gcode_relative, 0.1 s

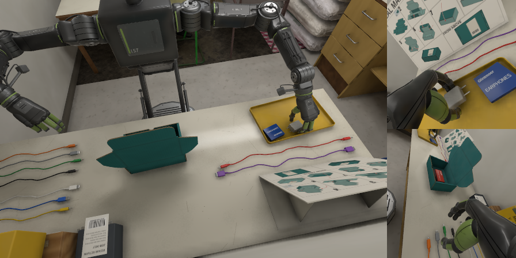R 389 -372 171, 0 0 -100, 60 80 -1, 49, tips 15 15 125, 24 79 125, 6 79 126, -10 40 66, -22 39 59. L 494 593 27, 0 0 -100, -97 -24 0, 44, tips 15 -17 124, 24 -77 126, 6 -76 125, -10 -40 66, -22 -39 60. Base. Camera 870 105 755, -52 5 -85, 17 98 -5

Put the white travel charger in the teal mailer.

T1 G91 G1 X0.0 Y0.0 Z0.0 A0.0 B0.0 C0.0 S50.0
T2 G91 G1 X-0.1 Y-0.2 Z-0.6 A0.0 B0.0 C0.0 S44.0
